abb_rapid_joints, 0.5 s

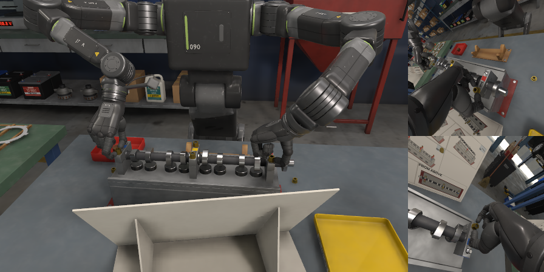R joints 107 45 -123 117 50 -62 93, 474 -192 160, -2 -1 -100, 99 -11 -2, 10, tips 17 28 106, 18 63 108, 7 44 65, -10 41 57, -21 40 52. L joints 92 38 -105 71 133 -82 -102, 472 201 159, -1 1 -100, 59 81 0, 9, tips 18 -30 106, 18 -64 108, 6 -44 67, -10 -41 59, -22 -40 53. Torso joints 342. Base. Camera 1078 128 582, -86 -13 -50, -13 99 -2
T_ROB_R: MoveAbsJ [106.8,45.3,-123.0,117.2,50.4,-62.4,92.9], vmax, fine, tool0;
T_ROB_R: g_MoveTo 10.4;
T_ROB_R: Set_thumb [16.9,28.2,106.3];
T_ROB_R: Set_index [17.7,63.4,108.0];
T_ROB_R: Set_middle [6.5,43.9,65.0];
T_ROB_R: Set_ring [-9.8,41.1,57.4];
T_ROB_R: Set_little [-21.3,40.5,52.0];
T_ROB_L: MoveAbsJ [91.9,38.3,-105.3,70.5,132.9,-82.5,-101.7], vmax, fine, tool0;
T_ROB_L: g_MoveTo 9.2;
T_ROB_L: Set_thumb [18.0,-29.8,106.3];
T_ROB_L: Set_index [17.8,-64.2,108.2];
T_ROB_L: Set_middle [6.4,-44.0,66.6];
T_ROB_L: Set_ring [-9.8,-41.3,58.5];
T_ROB_L: Set_little [-21.9,-40.5,52.6];
Set_torso [342.4];
Set_base [0.0,0.0,0.0];

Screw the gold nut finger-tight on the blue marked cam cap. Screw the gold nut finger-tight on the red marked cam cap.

T_ROB_R: MoveAbsJ [115.7,48.6,-136.2,110.4,72.9,-26.7,36.9], vmax, fine, tool0;
T_ROB_R: g_MoveTo 9.9;
T_ROB_R: Set_thumb [17.1,29.2,106.4];
T_ROB_R: Set_index [17.8,64.4,107.9];
T_ROB_R: Set_middle [6.5,43.5,74.1];
T_ROB_R: Set_ring [-9.8,40.4,63.1];
T_ROB_R: Set_little [-21.7,39.6,57.0];
T_ROB_L: MoveAbsJ [96.0,51.2,-110.1,89.2,127.9,-52.9,-64.2], vmax, fine, tool0;
T_ROB_L: Set_thumb [18.4,-30.1,106.3];
T_ROB_L: Set_index [17.8,-64.4,108.2];
T_ROB_L: Set_middle [6.4,-43.8,73.7];
T_ROB_L: Set_ring [-9.8,-40.4,65.1];
T_ROB_L: Set_little [-20.9,-39.5,57.8];
Set_torso [343.2];
